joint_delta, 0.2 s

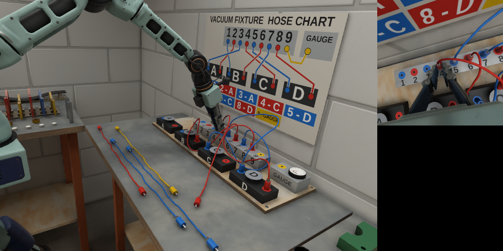R joints -4 52 -22 78 32 27 -20, 743 -122 930, 45 -9 -89, -21 -98 0, 14. Torso joints 387. Base. Camera -4 -705 1287, 66 66 -36, 72 -69 6

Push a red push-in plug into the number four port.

R500500500500500500500515 B500500500
